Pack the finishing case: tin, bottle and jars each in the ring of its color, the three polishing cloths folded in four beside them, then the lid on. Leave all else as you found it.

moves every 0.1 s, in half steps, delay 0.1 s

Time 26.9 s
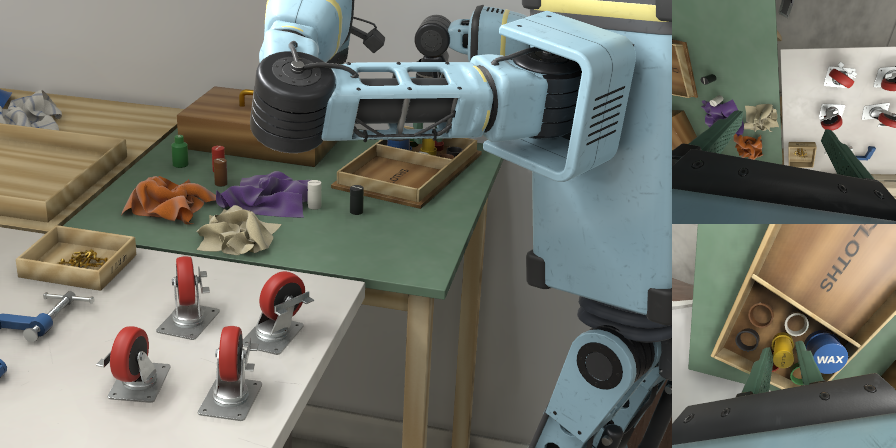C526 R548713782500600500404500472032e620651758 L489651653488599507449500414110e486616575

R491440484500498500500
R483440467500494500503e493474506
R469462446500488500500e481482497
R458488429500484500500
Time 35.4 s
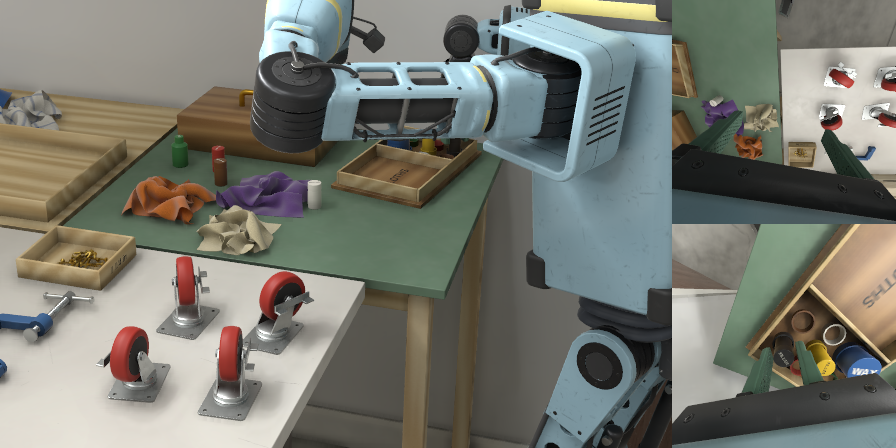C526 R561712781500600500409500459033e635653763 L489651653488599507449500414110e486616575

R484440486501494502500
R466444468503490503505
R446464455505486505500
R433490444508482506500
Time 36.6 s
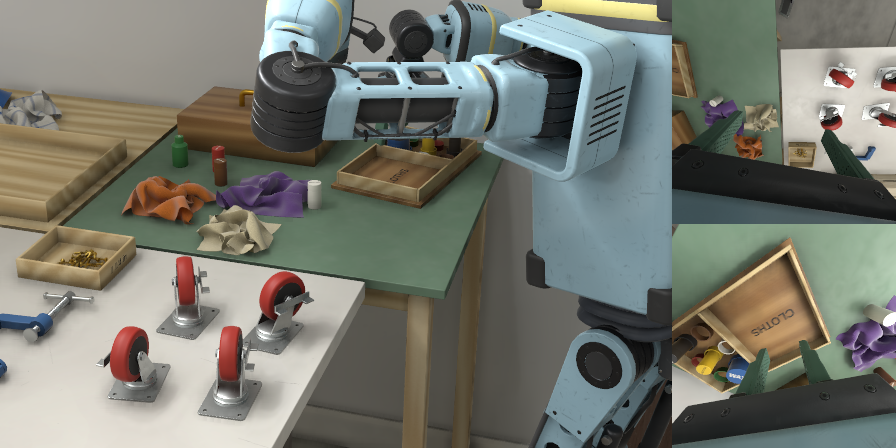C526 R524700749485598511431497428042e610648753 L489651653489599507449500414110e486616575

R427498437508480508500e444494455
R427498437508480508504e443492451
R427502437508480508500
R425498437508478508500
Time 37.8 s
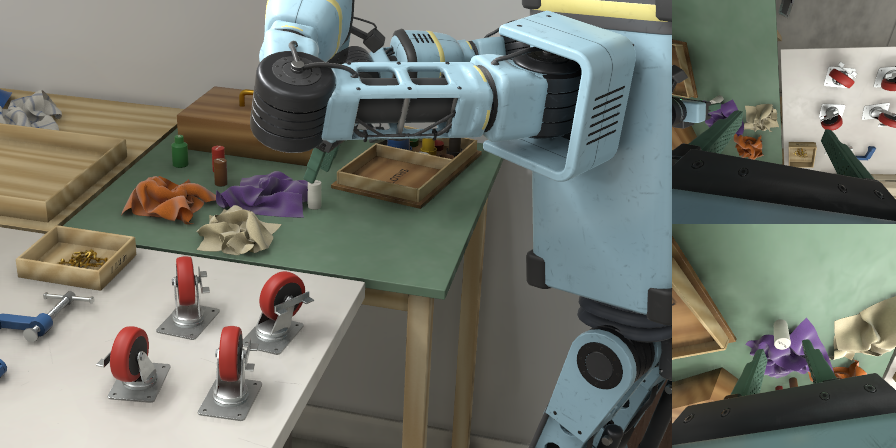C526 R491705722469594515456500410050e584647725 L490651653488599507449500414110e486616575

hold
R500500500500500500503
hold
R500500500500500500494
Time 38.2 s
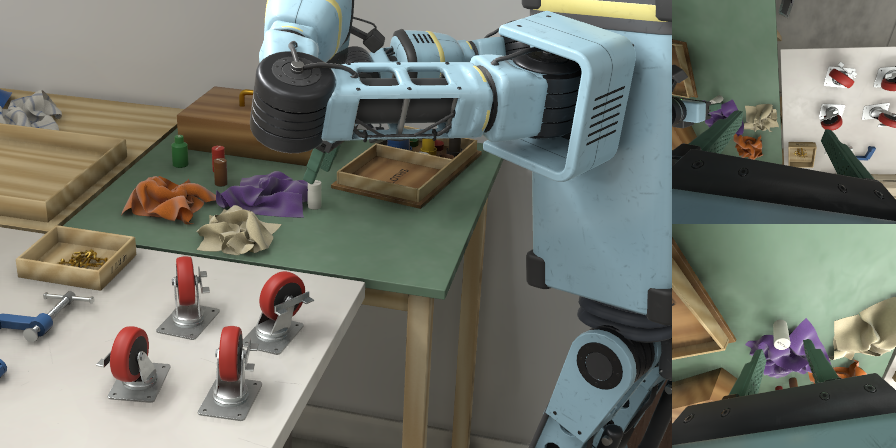C526 R491705722469594515456500410053e584647725 L489651653488599507449500414110e486616575

hold
R500502500
R499510502
R497518503
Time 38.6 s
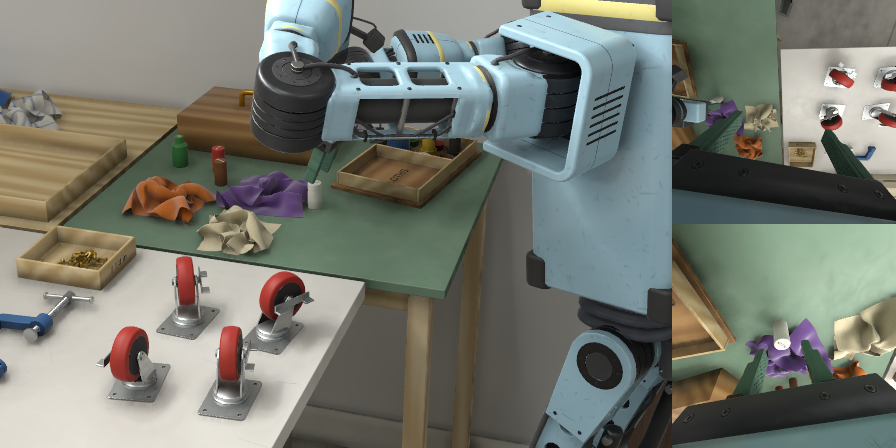C526 R491706722469594515456500410047e584648725 L489651653488599507449500414110e486616575

R497528503
R497534505
R497530505500500500503
R497518503
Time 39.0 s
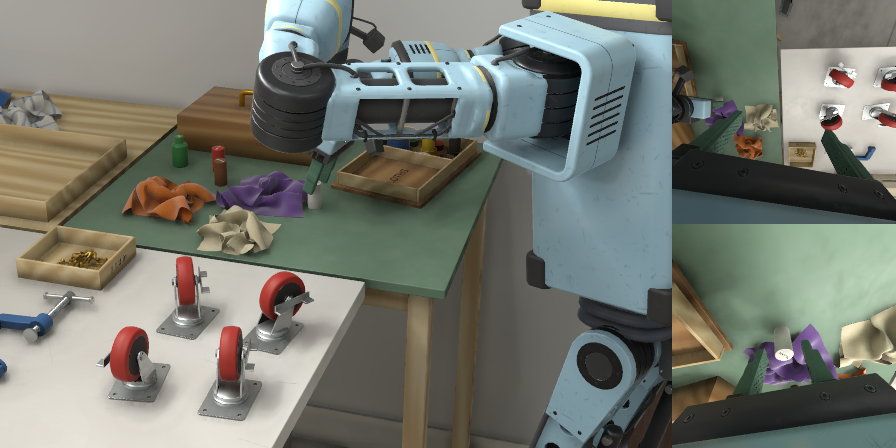C526 R491712723469594515456500410047e584650722 L489651653488599507449500414110e486616575

R498508501
R501504502500500500496
hold
R500500500
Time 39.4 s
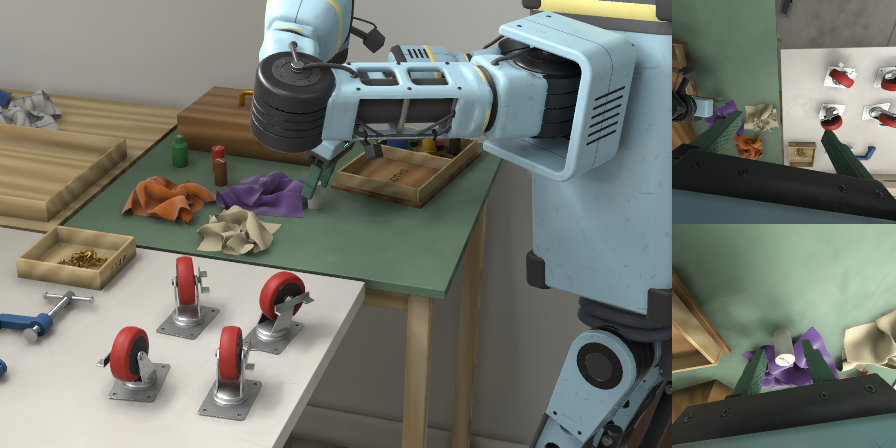C526 R490714723469594515457500410046e583650721 L489651653488599507449500414110e486616575

hold
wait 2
R500500500500500500469
hold
hold
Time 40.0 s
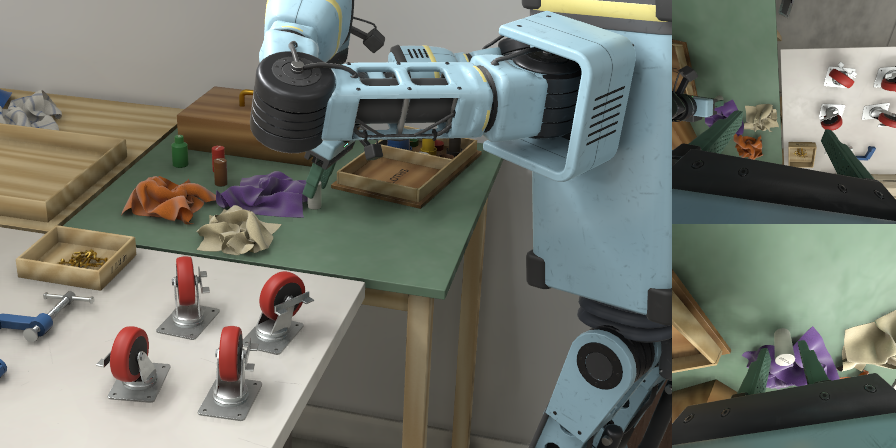C526 R490714723469594515457500410032e583650721 L489651653488599507449500414110e486616575

hold
hold
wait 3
R500478500
R502452501e504478524
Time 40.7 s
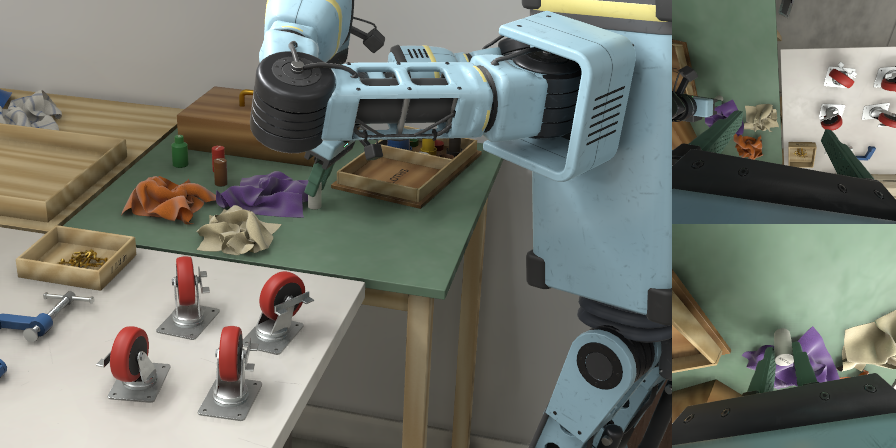C526 R491714723469594515457500410024e583650721 L489651653488599507449500414110e486616575

R507430504500502500500e508468535
R515422510500506500500
R536444534500516500500
R557472557500524500500
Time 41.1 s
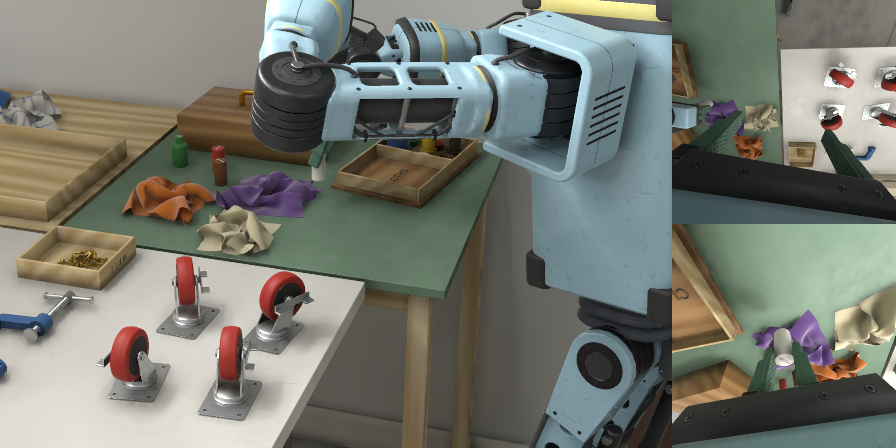C526 R493698725469594517453500412024e585645728 L489651653488599507449500414110e486616575

R568492568498528499500
R569498570498530499500
R569502570499532498500e554504554
R569502570500532500500
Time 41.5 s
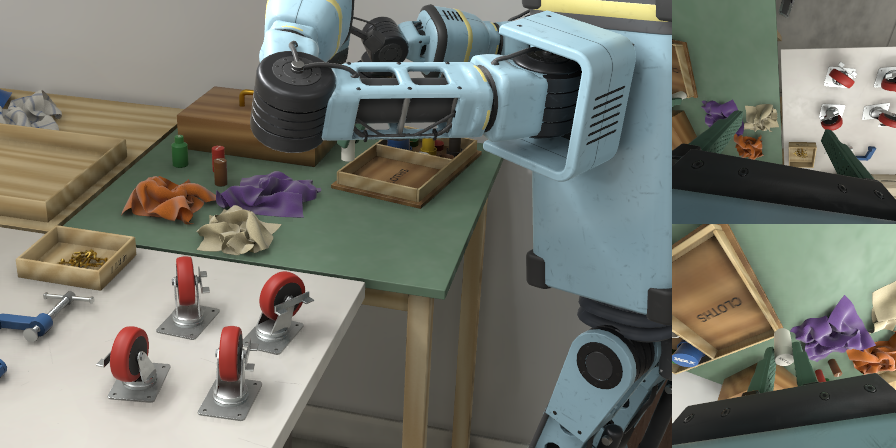C526 R508696740473594522435499424024e596647742 L490651653488599507449500414110e486616575

R568500568500530500500
R570502568499530498500
R568502568499530498500
R568500568500530500500e555500535
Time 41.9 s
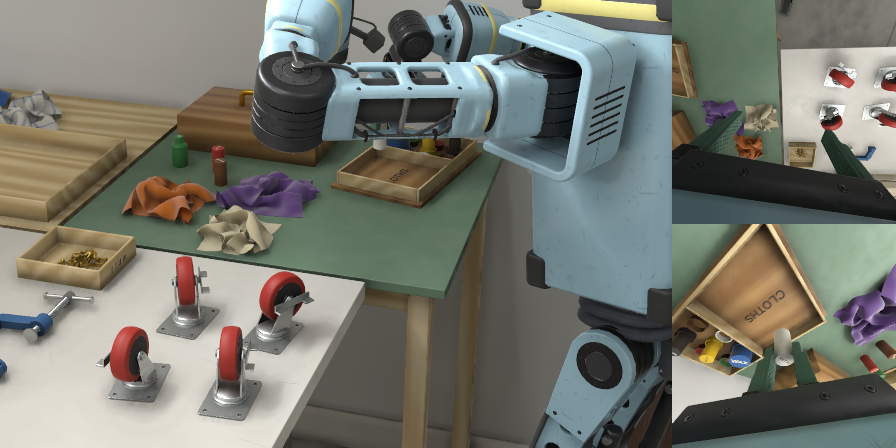C526 R523696755479594528419500441024e608648752 L489651653488599507449500414110e486616575

R568500568500530500500e555498533
R568504567500530500500e551500528
R560522560499530498500
R549538549500526500500
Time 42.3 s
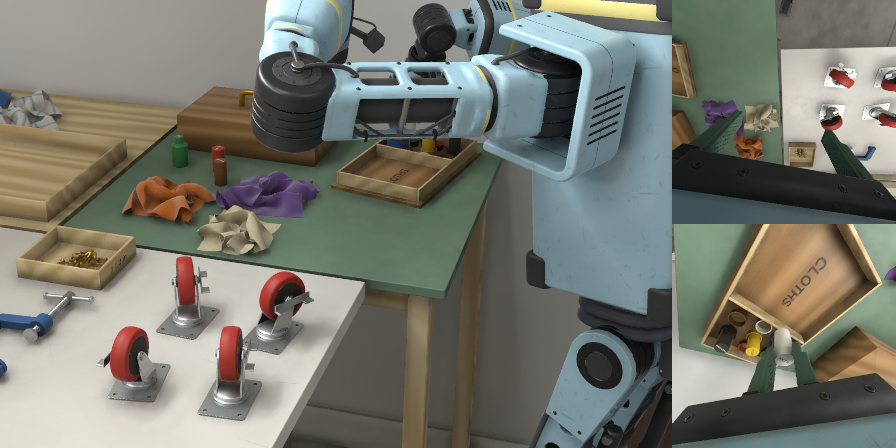C526 R538697770486594532408500462024e621648760 L490651653488599507449500414110e486616575

R528546528500516500500
R508540508502508499500
R498522499
R498508499500500500500
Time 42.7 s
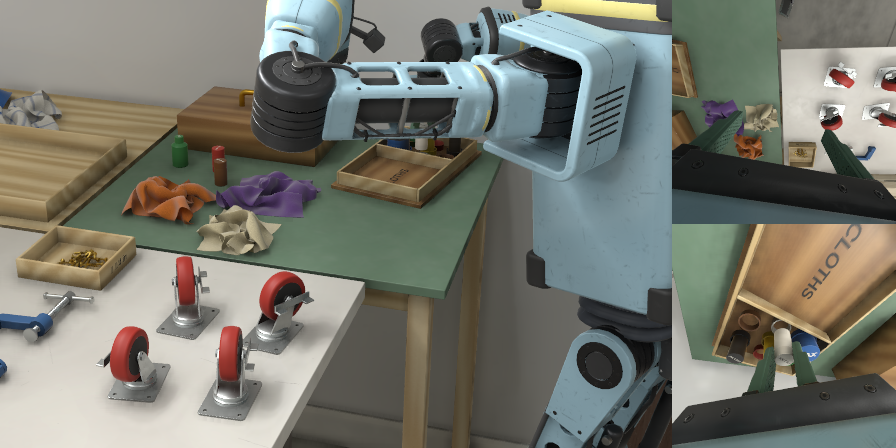C526 R543706775490594533404500472024e625652760 L489651653488599507449500414110e486616575

hold
hold
R500506500
R502512499
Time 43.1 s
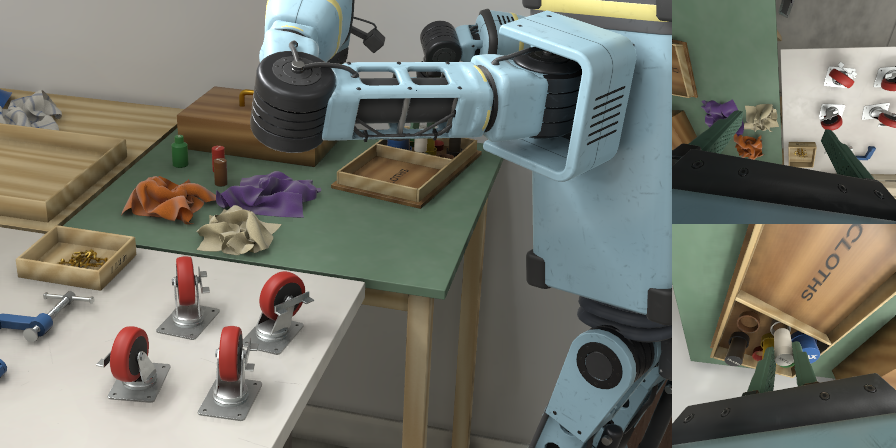C526 R543707775490594533404500472024e625653760 L490651653488599507449500414110e486616575

R502518499
R500522500
R500520500
R501512502
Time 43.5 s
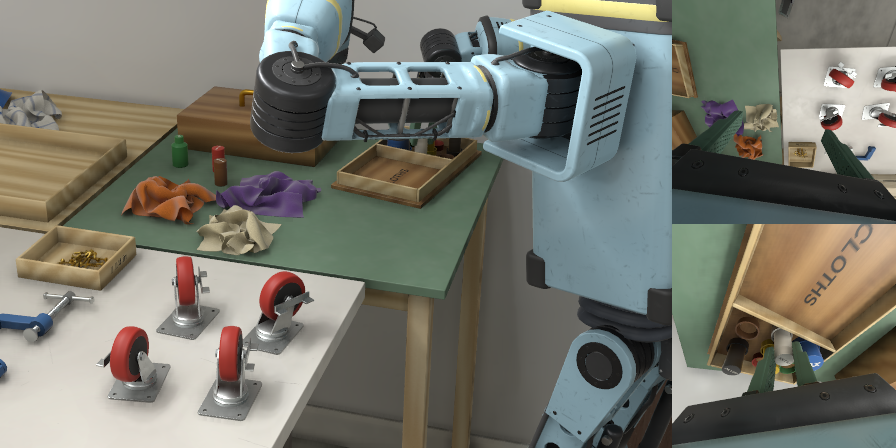C526 R543711775490594533404500472024e625654759 L489651653488599507449500414110e486616575

R500506500
R500502500
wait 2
R500502500500500500514
R500502500500500500509
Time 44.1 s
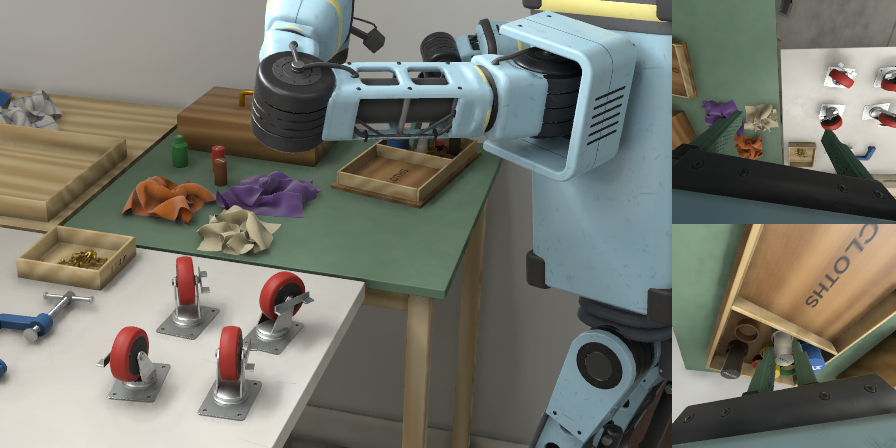C526 R543712775490594533404500472024e625655759 L489651653488599507449500414110e486616575

hold
hold
hold
hold
R500478500
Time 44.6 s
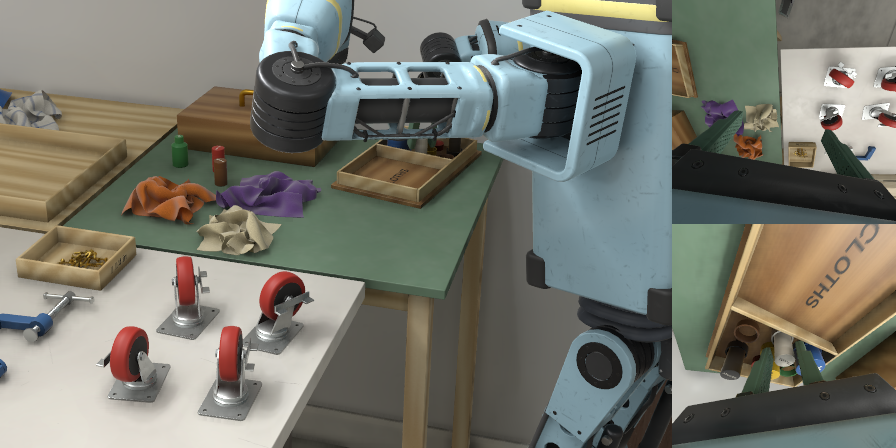C526 R543712775490594533404500472033e625655759 L489651653488599507449500414110e486616575

R498452499
R490430492500494500500e491466513
R480426481498488499503e482462509
R461444465498478499500e468472496
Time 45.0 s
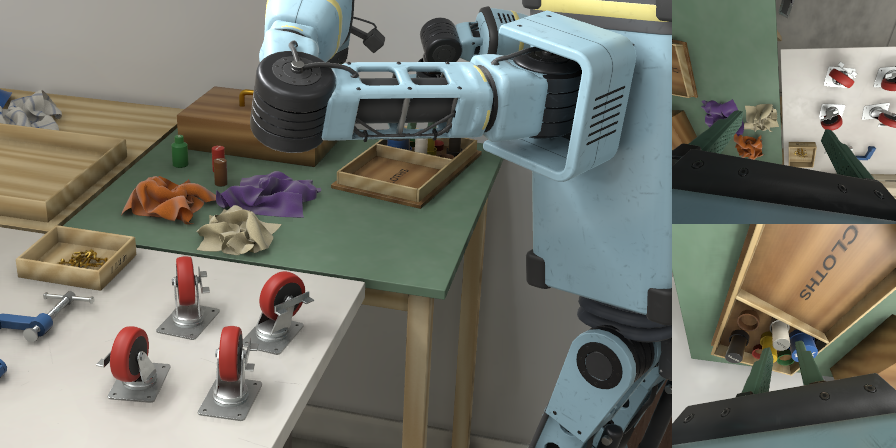C526 R542703774489594533405500470033e625651760 L489651653488599507449500414110e486616575

R445466451497470497503e455482485
R439480444497468497500e449486481
R439484444498468499503
R439482444498466499500
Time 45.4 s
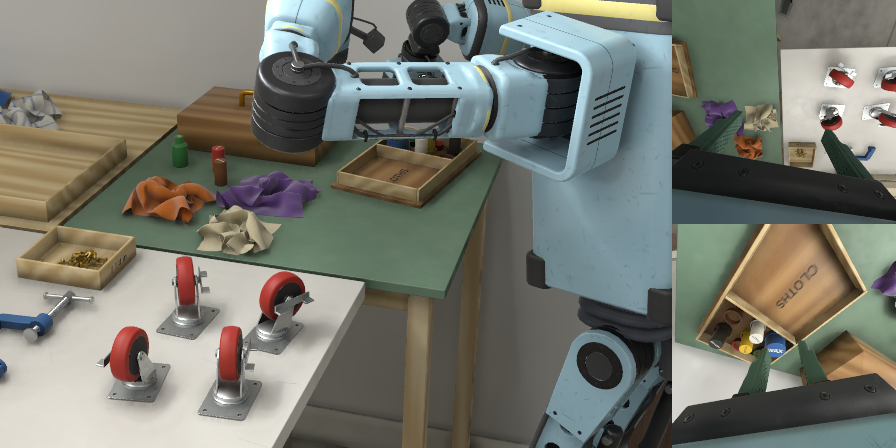C526 R532694765485595528412501452038e616646758 L489651653489599507449500414110e486616575

R441482443497466497503
R439482444497466497500
R440482446498468499500
R442484445498468499500
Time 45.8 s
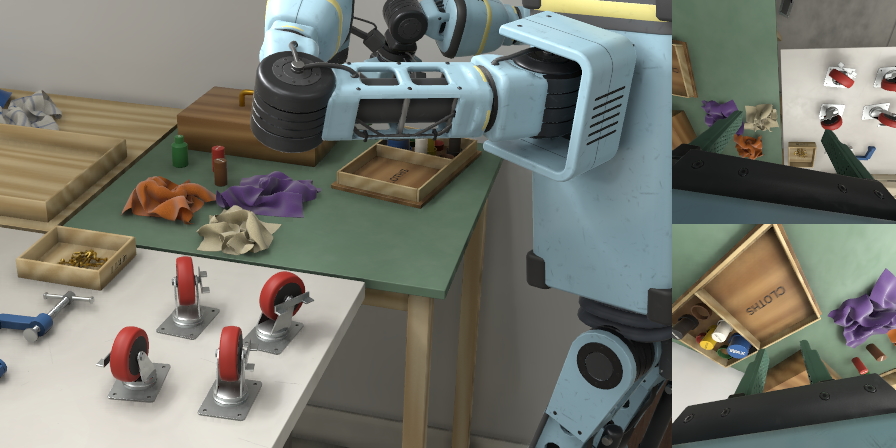C526 R518690752481596522428501431044e604643751 L490651653488599507449500414110e486616575

R444482447498468499504
R455486456498474499500
R469492471498482499500
R484496486
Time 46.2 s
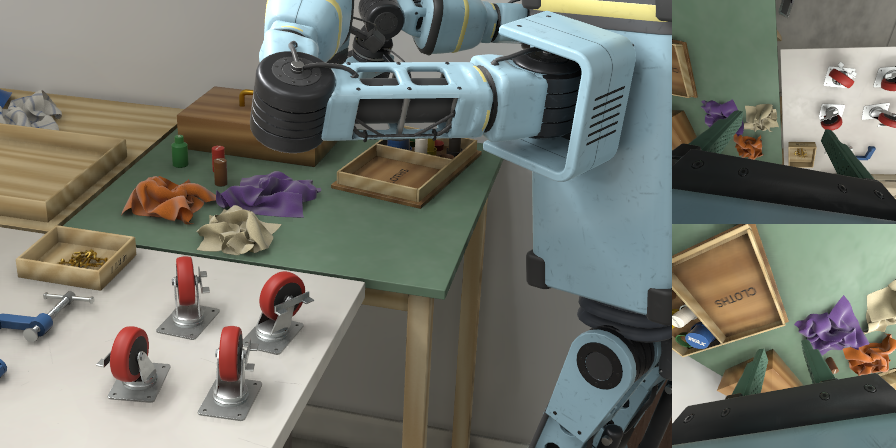C526 R506686741478596515446501416048e594640743 L489651653488599507449500414110e486616575

hold
hold
hold
hold
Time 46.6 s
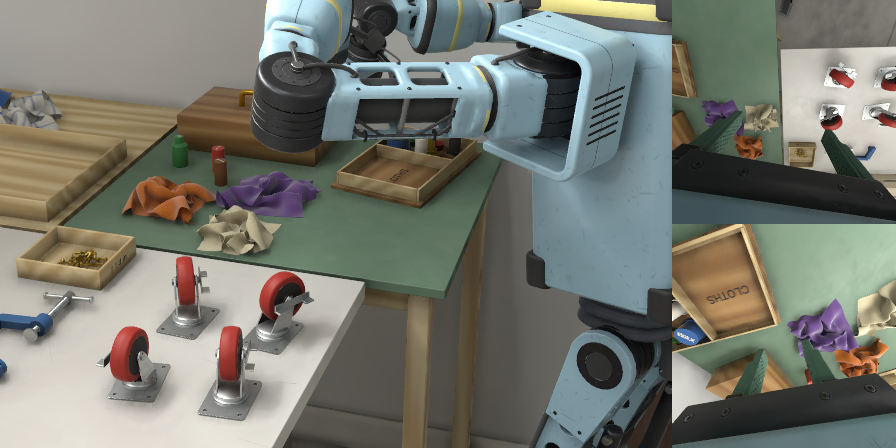C526 R504686739478597514449500414048e592639741 L490651653488599507449500414110e486616575

R501500502
R503500503e504494505 B500500501
R503500503 B500500502
R503498503 B500500503
R505500505500502500500 B500500504
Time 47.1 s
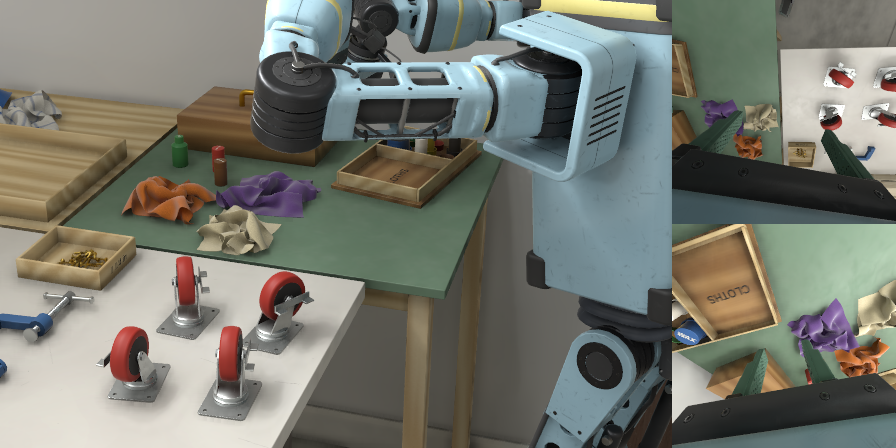C526 R504686739478597514449500414048e593639742 L489651653488599507449500414110e486616574

R506500507 B500500504
R506502509500502500500 B500500505
R508502508500502500500 B500500506
R509500510500502500500 B500500507
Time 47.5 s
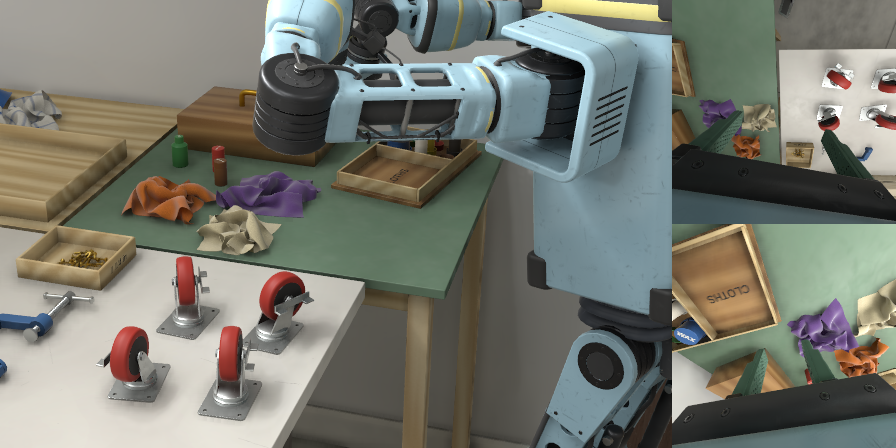C526 R504686739478597514449500414048e592639743 L489651651488599507451500413110e487616573

R509498512500504500500 B500500507
R511500511500504500500 B500500508
R511500511500504500500 B500500509
R512500513500504500500 B500499510
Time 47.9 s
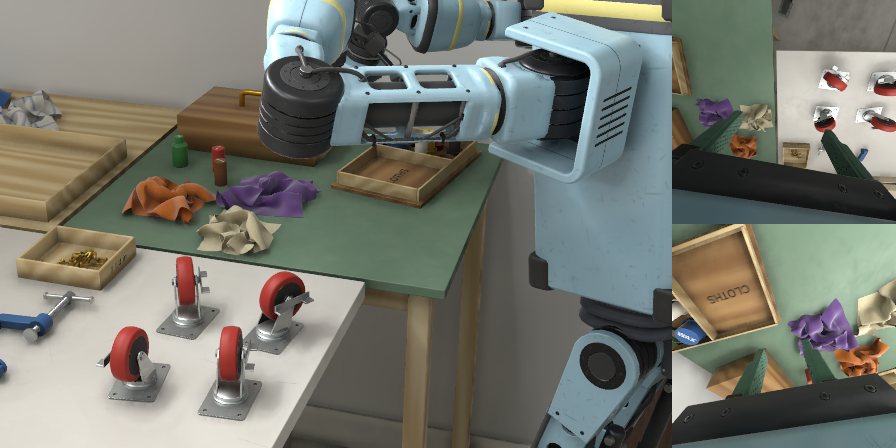C526 R504686739478597514449500414048e592640744 L489651648488599507453500412110e489616570

R514500515500504500500 B500499510
R515500517500504500500 B500500511
R515500519500504500500 B500500512
R517500516500504500500 B500500513
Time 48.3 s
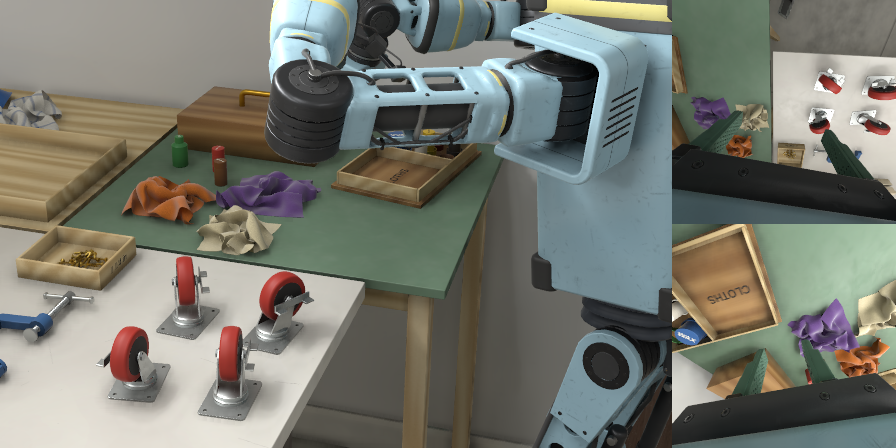C526 R505686740478596514449500414048e592640747 L489651645488599506455500411110e491616566

R518500520500506500500 B500500513
R518500522500506500500 B500500514
R520500521500506500500 B500500514
R520502521500506500500 B500500515
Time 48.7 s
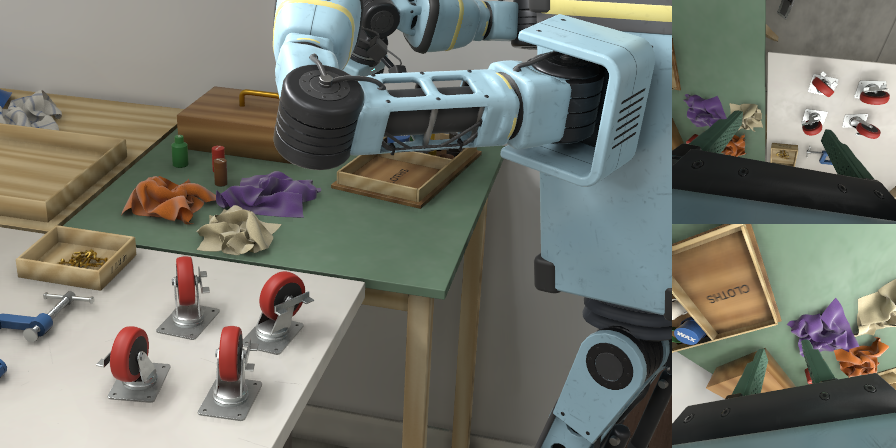C526 R504686739477596514449500414048e591641750 L489651640488599506459500409110e495616561

R520502521500506500500 B500500516
R521500523499506498500 B500499517
R523498525499506498500e520496521 B500499517
R523500525498508501500e523496523 B500500517
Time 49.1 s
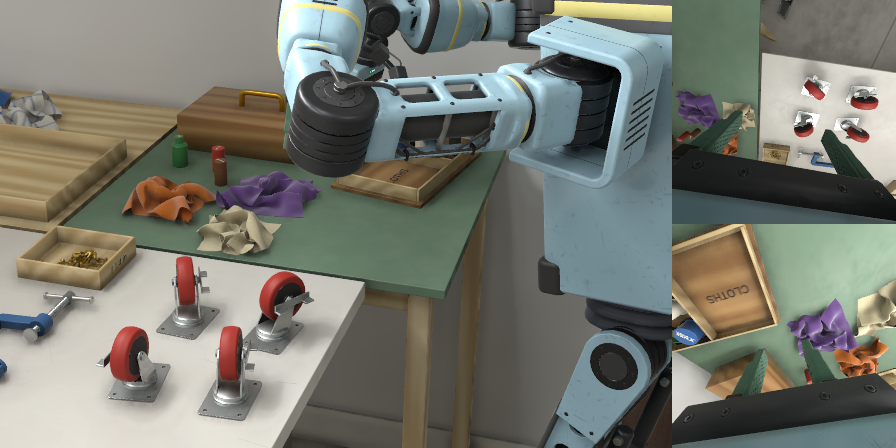C526 R504686739478597514449500414048e590642752 L490651634487599505464500407110e499616556

R524500527500508500500 B500500518
R524500527500508500500 B500500519
R526502528500508500500 B500500519
R527500530500508500500 B500500519
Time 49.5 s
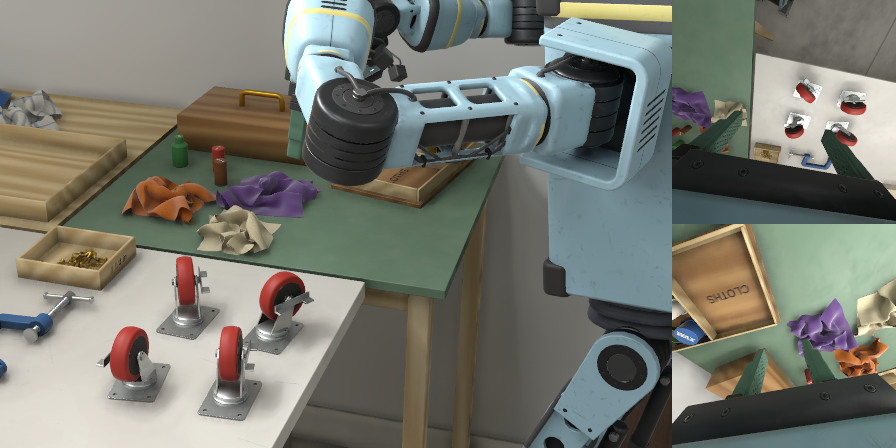C526 R504686739478597513449500414048e589642756 L490651627487599505469500405110e504616550

R526498528500508500500 B500499520
R528500528500508500500 B500499521
R529502529500508500500 B500500521
R529502531500508500500 B500500522
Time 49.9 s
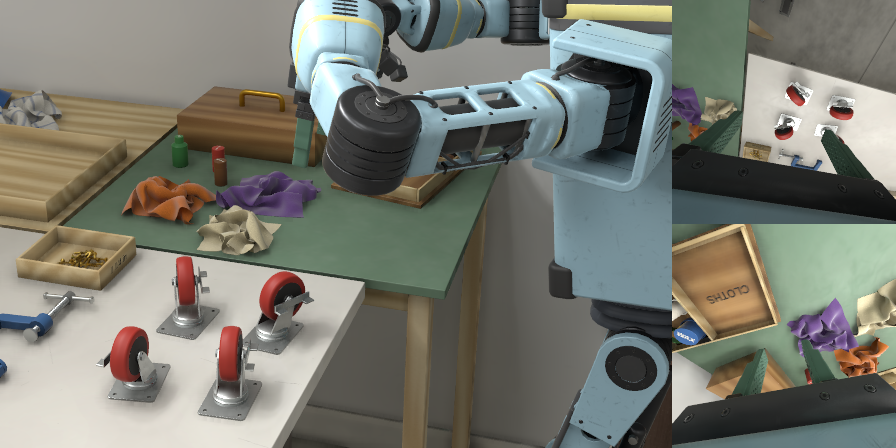C526 R504686739477596513449500414048e588643760 L492651620487599504475500403110e510616544

R529500531500508500500 B500500522
R529500531499508498500 B500500522
R530500533499510498500 B500499522
R530500533500510500500 B500499523
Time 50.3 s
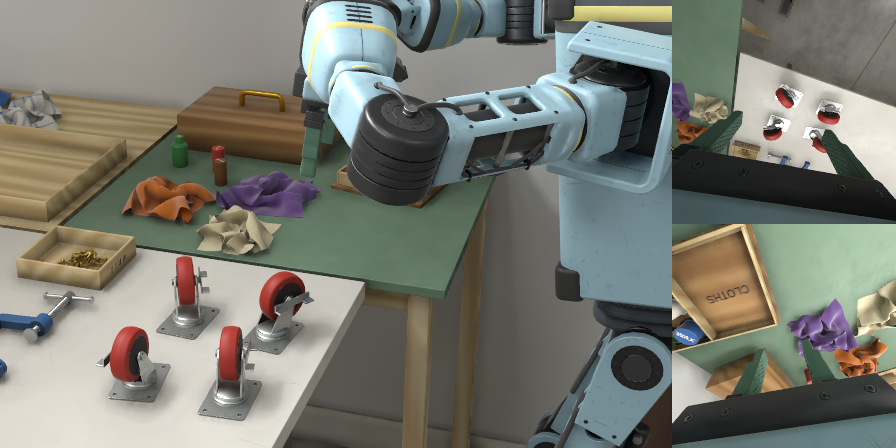C526 R504686739477597513449500414048e586643763 L494651612487599503481500402110e517616537

R532500533500508500500 B500500524
R532500533500510500500e532494525 B500500524
R532500533500510500500 B500500523
R532500535500510500500 B500500524
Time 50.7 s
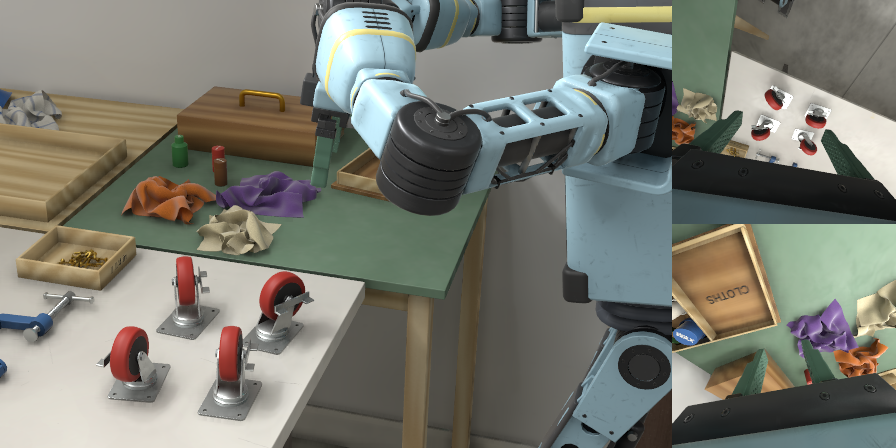C526 R504686739477597513449500414048e584643767 L496651604486599502489500401110e525616531

R532502535500510500500 B500499524
R532500535500510500500 B499499524
R533500537499510498500 B499500524
R534500534499510498500 B500500525
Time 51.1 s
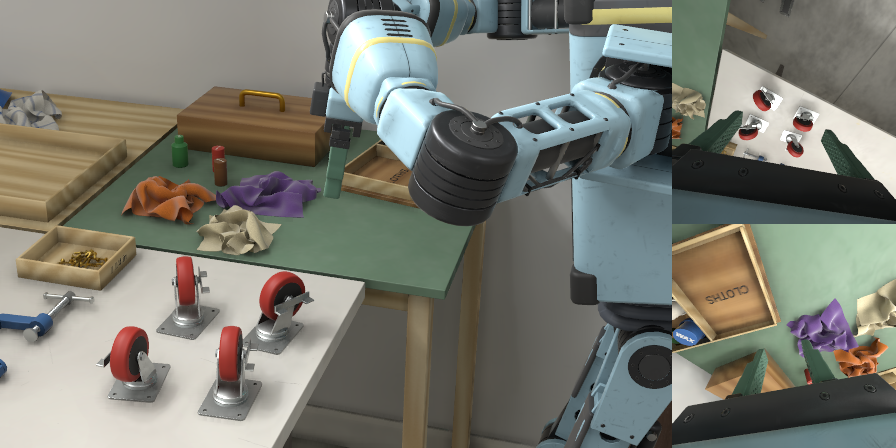C526 R504686739477596513449500414048e582643771 L500651596486599501496500400110e534616525

R532500533500510500500 B500499525
R532502535500508500500 B500499525
R533502539500510500500 B500500525
R533500537500510500500 B500500525
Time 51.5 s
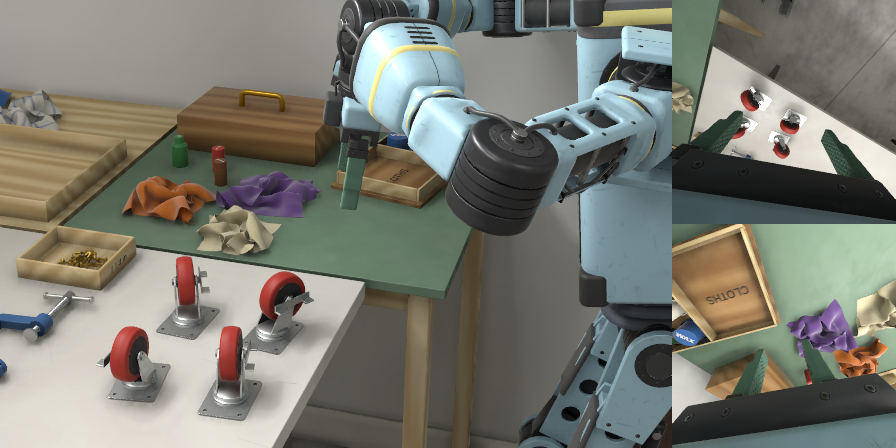C526 R504686739477597513449500414048e580643774 L504651587486599500504500400110e544616519

R534500534500510500500 B500500525
R534500534500510500500 B500500525
R533500537500510500500 B500499525
R533502537499510498500 B500499525
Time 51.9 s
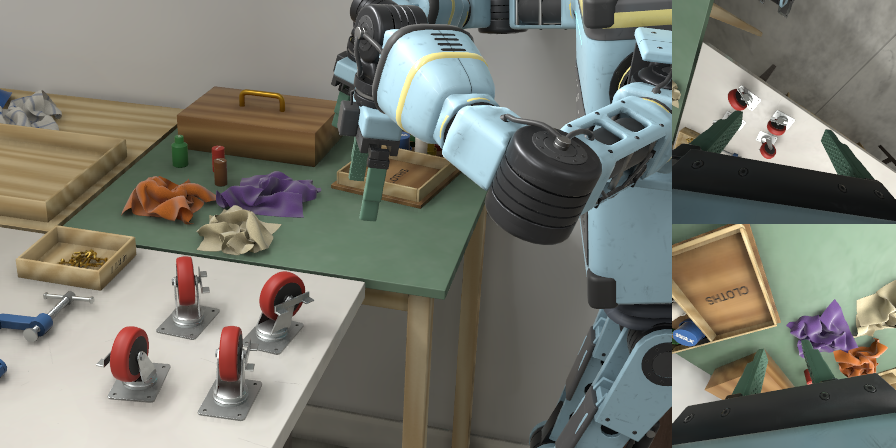C526 R504686739477596513449500414048e578642777 L509651579486599499512500401110e554616514

R532502535499510498500 B500500525
R532500533500510500500 B500500524
R532500533500510500500e537482523 B500499524
R532500535500510500500 B500499524
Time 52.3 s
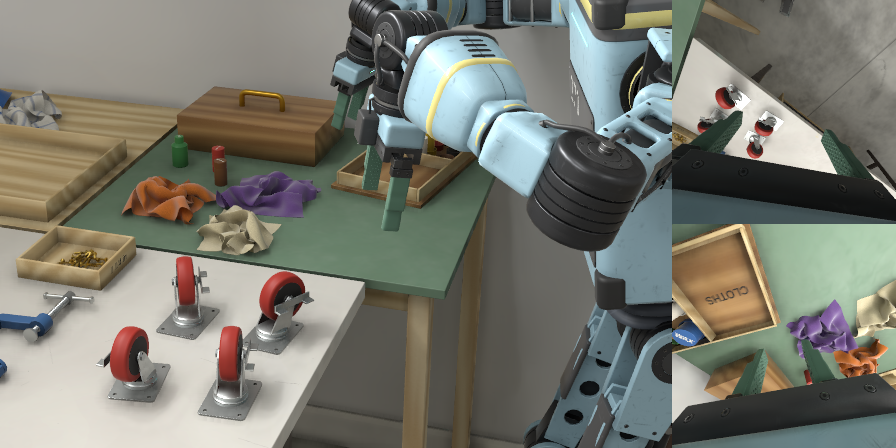C526 R504686739477597513449500414048e576640779 L514651571486599498519500402110e564616511

R533500537500510500500 B500500524
R532502535500508500500 B500500524
R531500531500508500500 B500500524
R532500533500510500500 B500500523
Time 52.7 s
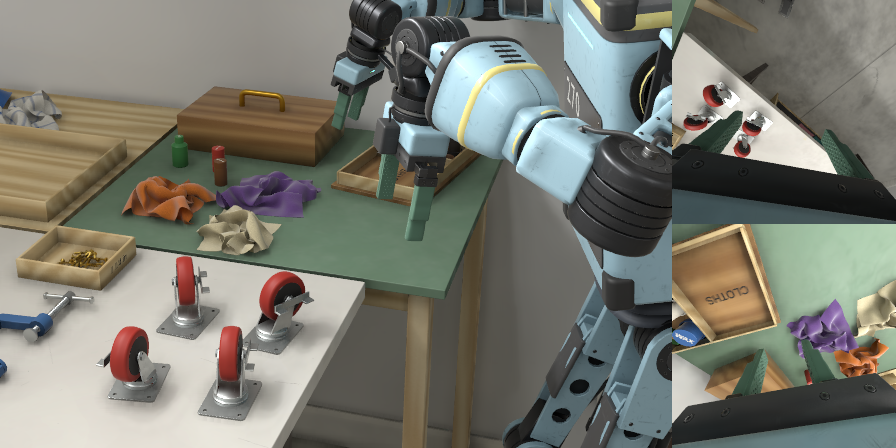C526 R504686739477596513449500414048e575636782 L520651565487599497526500404110e574616508

R530500533500510500500 B500499523
R530500533499508498500 B500499523
R530500533499508498500 B500500522
R529500531500510500500 B500500522
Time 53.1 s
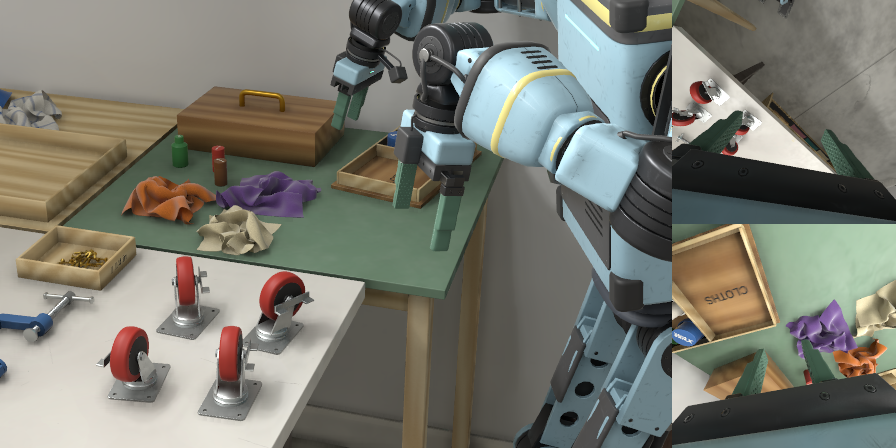C526 R504686739477597513450500414048e573632784 L526651559487599496533500406110e584616506

R528500528500510500500 B500500522
R529500529500508500500 B500500521
R527500532500508500500 B500499520
R527500530500508500500 B500499520
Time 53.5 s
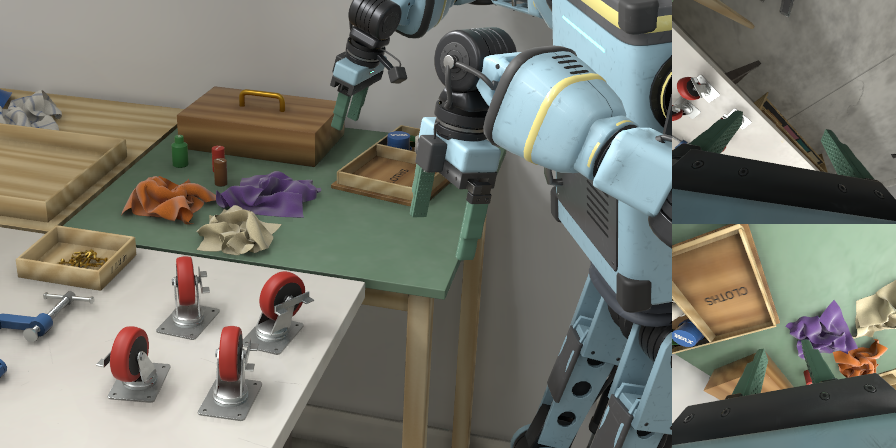C526 R504686738477597513449500414048e572628785 L532651553487599495540500408110e593616504

R526502528500508500500 B500500520
R526500528500508500500 B500500520
R525500524500506500500 B500500519
R523500525500506500500 B500500518
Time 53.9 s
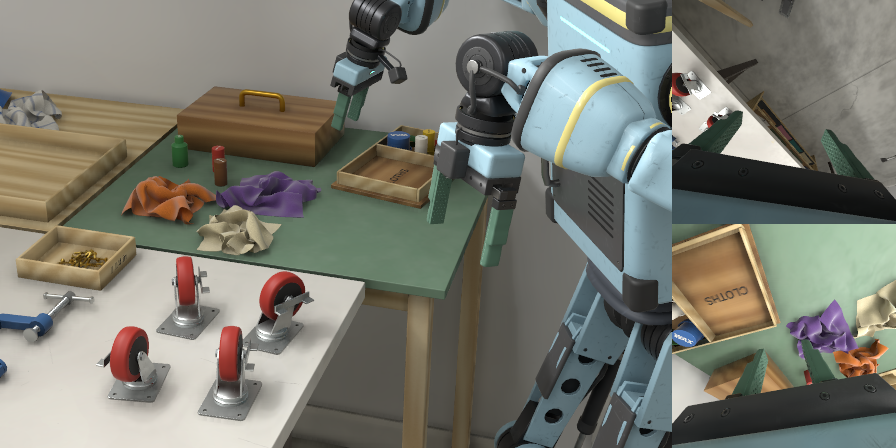C526 R504686739477596513449499414048e570623785 L538651548488599494545500411110e602616503

R522500527499508498500 B500500518
R521500525499508498500 B500499517
R523502523500506500500 B500499516
R521502523500506500500 B500500516
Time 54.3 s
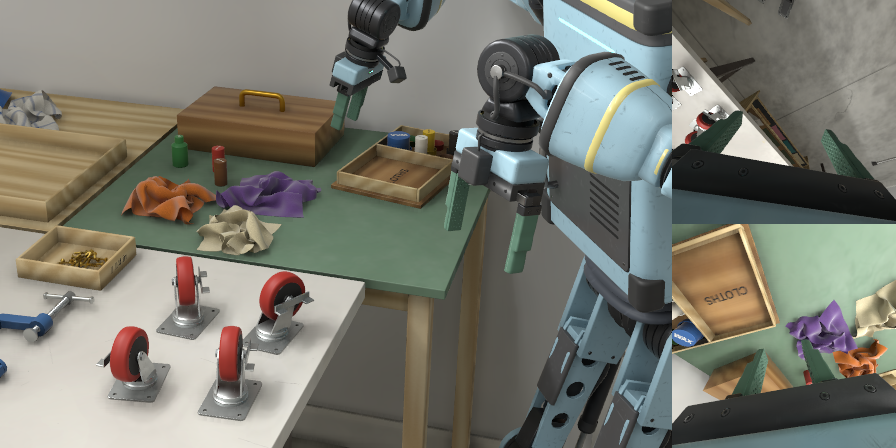C526 R504686738478597513449500414048e569618785 L543651545488599494550500413110e610616503

R521500523500506500500 B500500516
R520498519500506500500 B500500515
R518500520500506500500 B500500514
R518500520500506500500 B500500513
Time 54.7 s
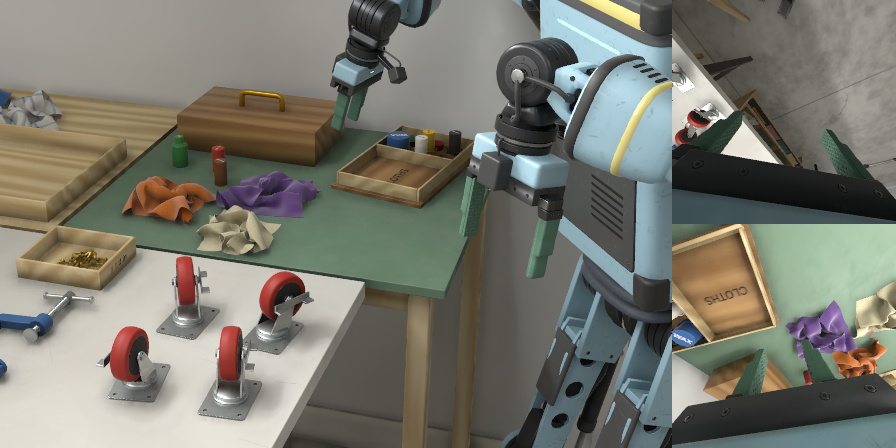C526 R504686738477597513450500414048e568613785 L548651541488599493554500416110e617616503

R517500518500504500500 B500500512
R515500517500504500500 B500499512
R515500517500506500500 B500499512
R512500515 B500500511
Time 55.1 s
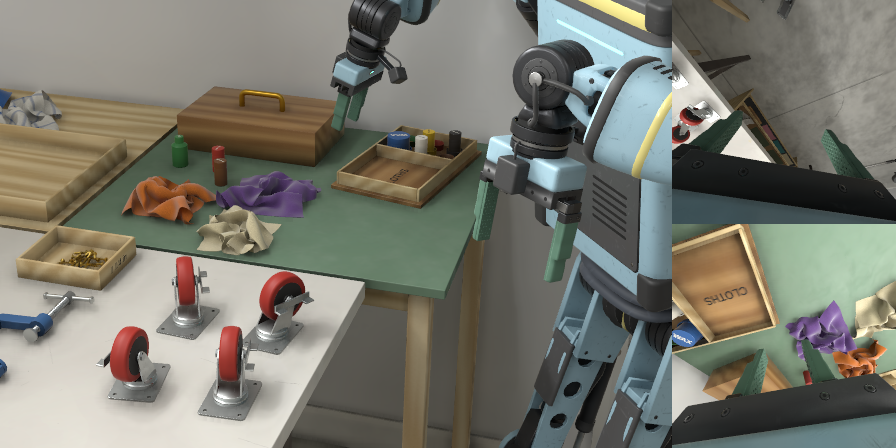C526 R504686738477596513450500414048e567610784 L552651539489599493557500418110e622616504

R512500513500504500500 B500500510
R513500511 B500500509
R512500513500504500500 B500500508
R508500512 B500500507
